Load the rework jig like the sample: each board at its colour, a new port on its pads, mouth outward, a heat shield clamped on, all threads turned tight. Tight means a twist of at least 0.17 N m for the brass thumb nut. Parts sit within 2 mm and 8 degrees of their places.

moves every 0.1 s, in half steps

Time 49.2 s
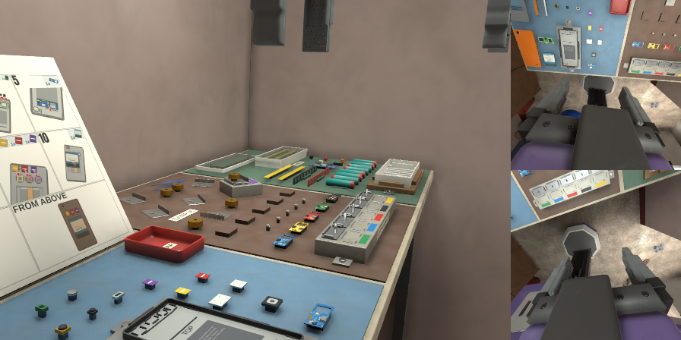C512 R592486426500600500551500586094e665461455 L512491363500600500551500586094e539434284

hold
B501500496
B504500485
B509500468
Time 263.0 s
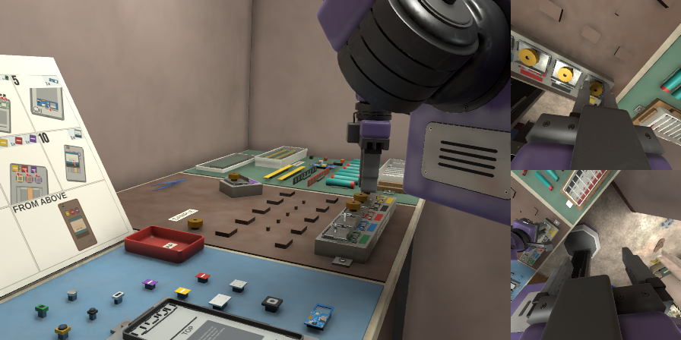C512 R612486480500600500586500550094e689461469 L557550459500600500511500599023e517441409

L498502501500596500500e450534507
L498502501502636499500
L498502501502652499500e427558510
L498500501500658500500
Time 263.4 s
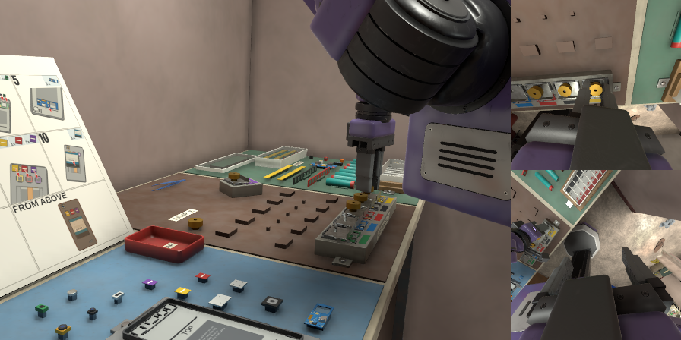C512 R612486480500600500586500550094e689461469 L557550459500600500572500569023e510446410

L498500501500660500500e433566509
L498500501500660500500
L498500501502660499500e445568506
L498500501500660500500
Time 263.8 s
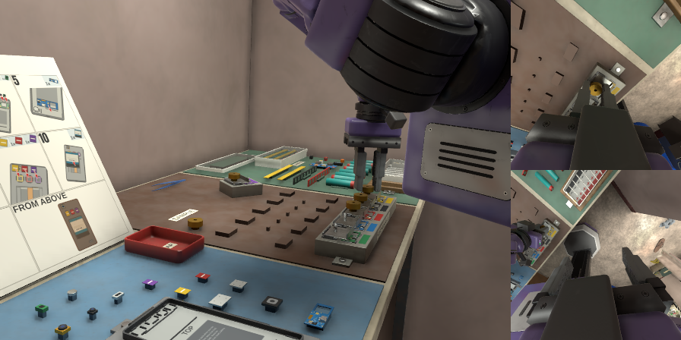C512 R612486480500600500586500550094e689462469 L557550459500600500599500488023e500456412

L498500501500658500500e455568505
L498500501500658500500
L498500501500658500500e463568503
L498500501500658500500
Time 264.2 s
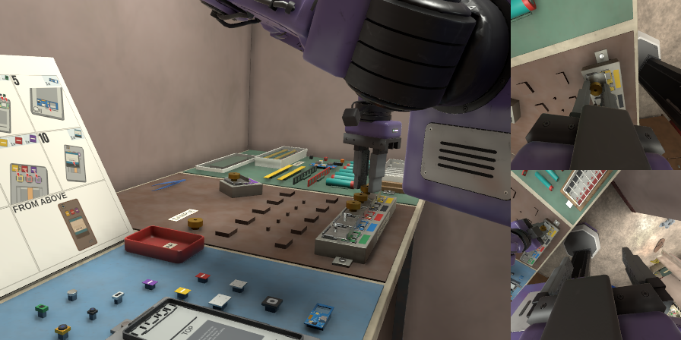C512 R612486480500600500586500550094e689461469 L557550459500600500555500417023e494466412

L498500501500658500500e474566502
L498500501500658500500
L500500500500660500500e483562502
L500500500500660500500
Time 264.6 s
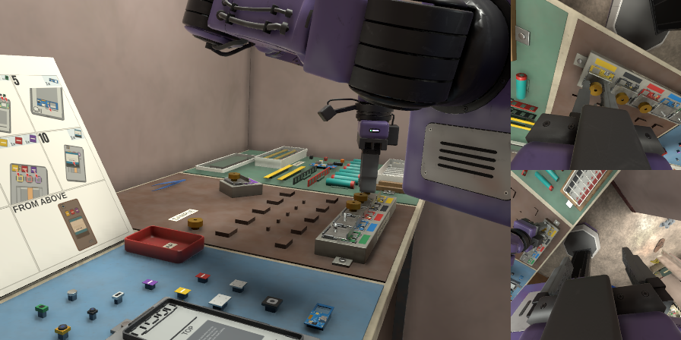C512 R612486480500600500586500550094e689461469 L557550459500600500472500404023e490476413

L500500500500660500500e486558498
L500500500500658500500e487558497
L500500500500658500500
L500500500500658500500e493558499
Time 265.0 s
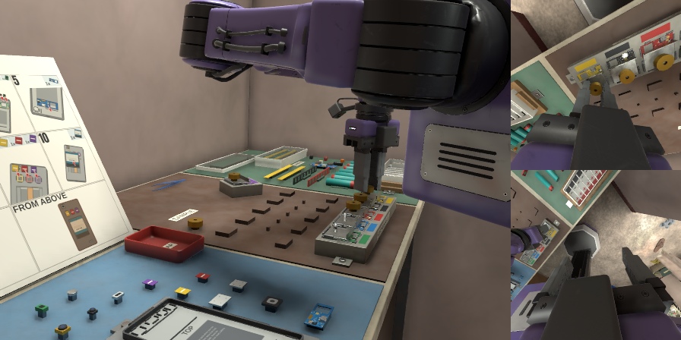C512 R612486480500600500586500550094e689462469 L557550459500600500408500460023e488485412

L500500500500660500500
L500500500500660500500e499558498
L497500499500652500500
L497500499500610500500e500546496
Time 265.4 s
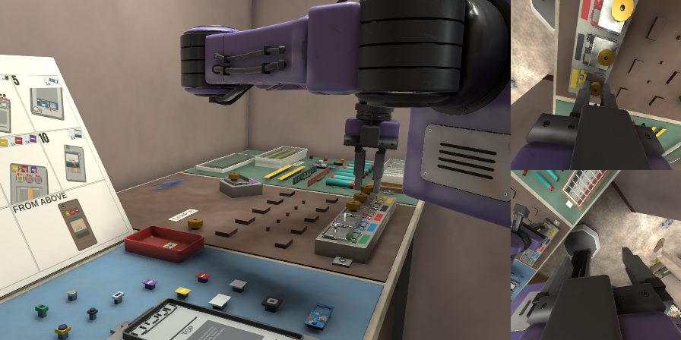C512 R612486480500600500586500550094e689462469 L557550459500600500409500543023e488494412

hold
L497500499500526500500
hold
hold
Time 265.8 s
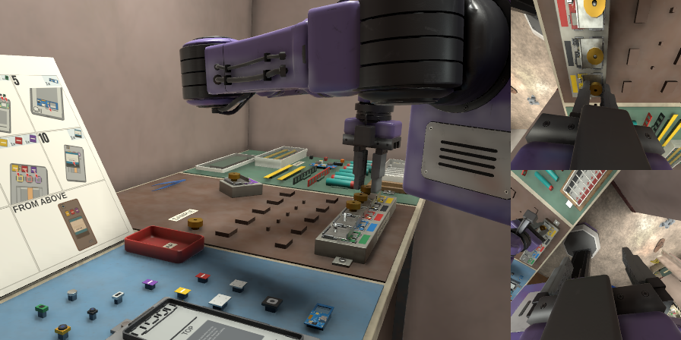C512 R612486480500600500586500550094e689461469 L557550459500600500419500558023e488498412

hold
hold
L497500499500498500513
hold
hold
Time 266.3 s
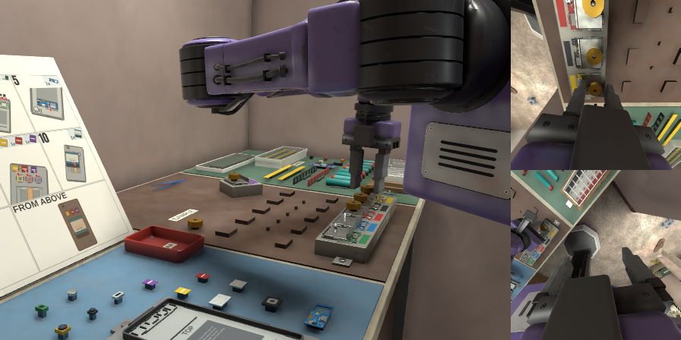C512 R612486480500600500586500550094e689461469 L557550459500600500419500558036e488498412

L502500499
L502498499500474500500
L502496499500428500500
L500496500500384500500e500452504
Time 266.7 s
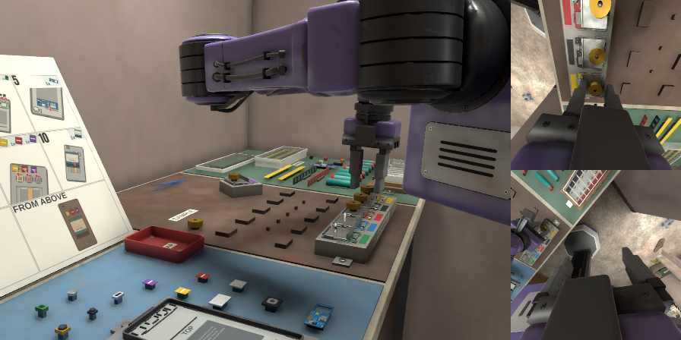C512 R612486480500600500586500550094e689461470 L557550459500600500412500548036e488496412

L500498500500356500500e499448503
L500498500500346500500
L500498500500342500500e503444501
L500498500500340500500
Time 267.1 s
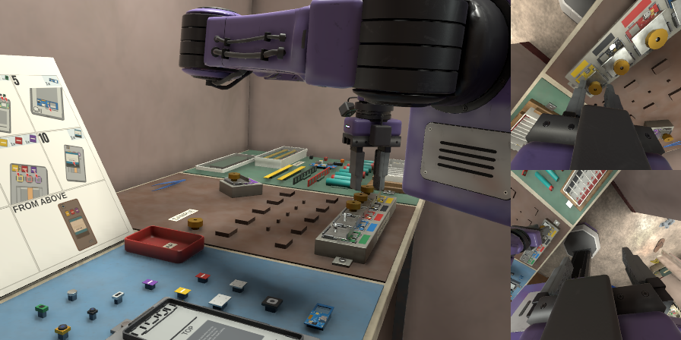C512 R612486480500600500586500550094e689461469 L557549459500600500405500470036e488487412

L500500500499340498500e506444499
L500500500500340500500e509446500
L500500500500342500500
L500498500500342500500e513444498
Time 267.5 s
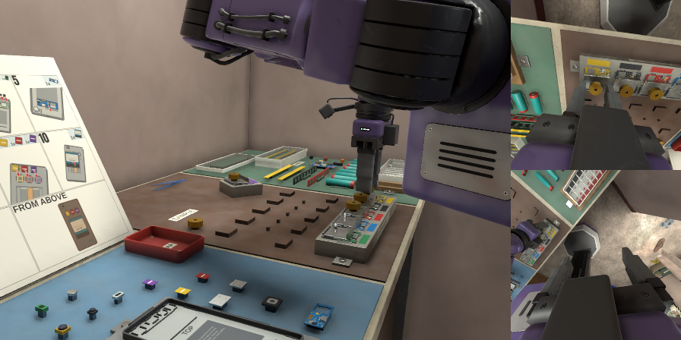C512 R612486480500600500586500550094e689461469 L557550459500600500462500408036e489478412

L500498500499342498500
L500498500499340498500e521440498
L500500500500340500500e523440497
L500500500500340500500
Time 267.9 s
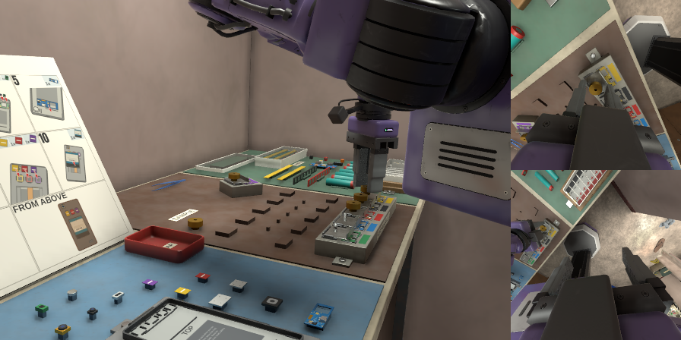C512 R612486480500600500586500550094e689461469 L557549459500600500546500411036e493468412

L500500500500342500500e532440497
L500498500499342498500
L500498500499342498500e538440495
L498498501499340498500
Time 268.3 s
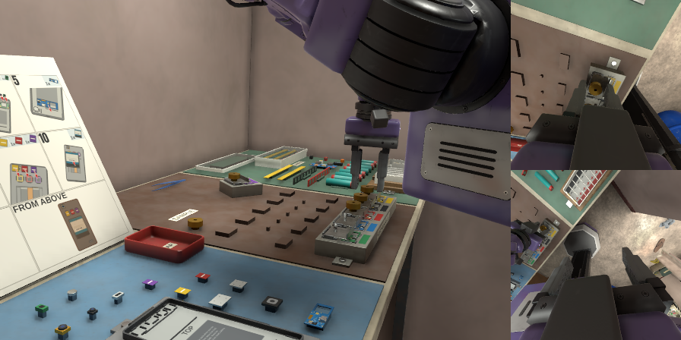C512 R612486480500600500586500550094e689461469 L557549459500600500595500468036e498458412

L500500500500340500500e548440494
L498500501500340500500
L500500500500342500500e560442490
L500500500500342500500
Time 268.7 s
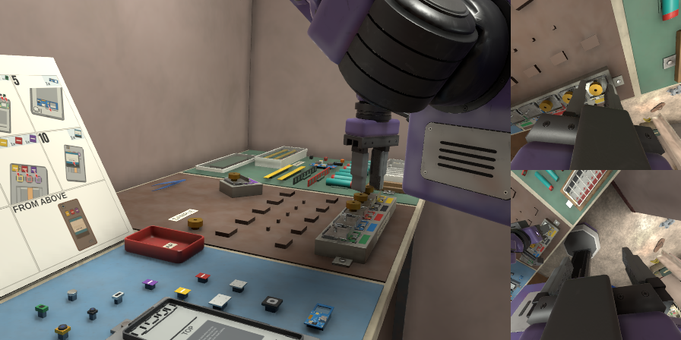C512 R612486480500600500586500550094e689461469 L557550459500600500585500552036e507448410

L500500500500342500500e570446487
L498498501500366500500
L498498501500414500500
L498498501500458500476
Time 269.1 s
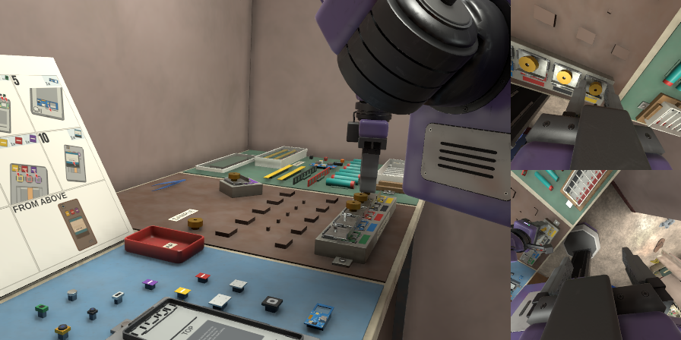C512 R612486480500600500586500550094e689461469 L557549459500600500516500599036e517441409

hold
hold
hold
L500500500500526500500
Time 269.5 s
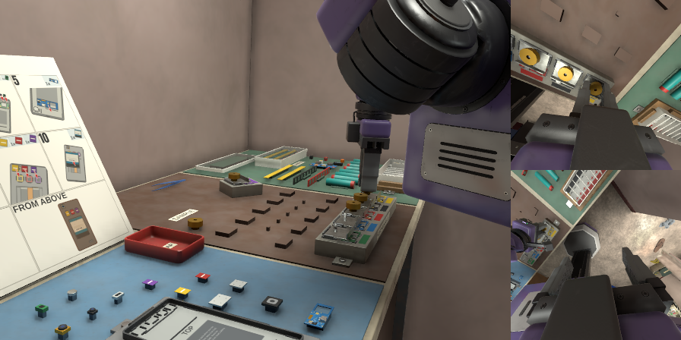C512 R612486480500600500586500550094e689461469 L557549459500600500510500600023e518441408

L500500500500572500500e461524506
L500500500500616500500
L500500500499644498500e428554512
L500500500499654498500
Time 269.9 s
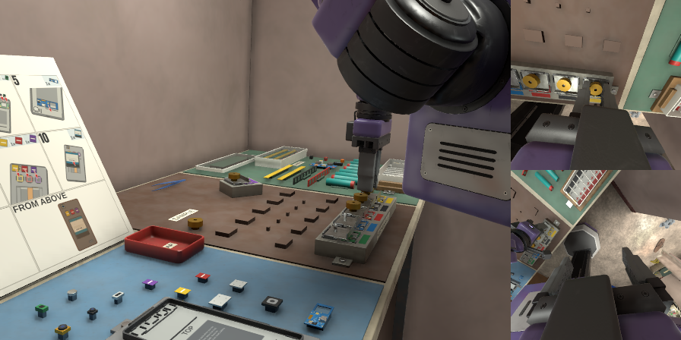C512 R612486480500600500586500550094e689461469 L557549459500600500556500583023e511445410

L500500500499658498500e431564510
L500500500500658500500e437566509
L500500500500658500500
L500500500500658500500e450568507
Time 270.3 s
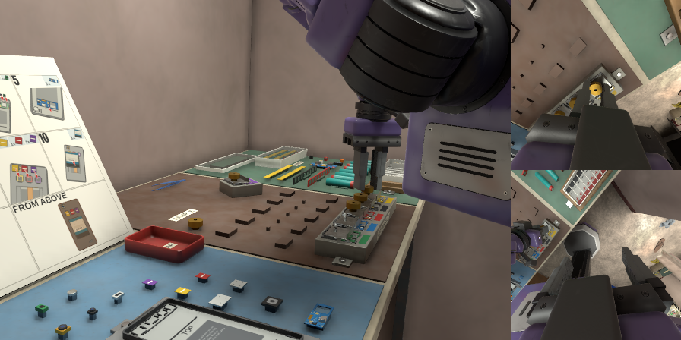C512 R612486480500600500586500550094e689461469 L557549459500600500599500511023e501455411

L500500500500660500500
L498500501500660500500e457568504
L498500501500660500500
L498500501500658500500e468566503
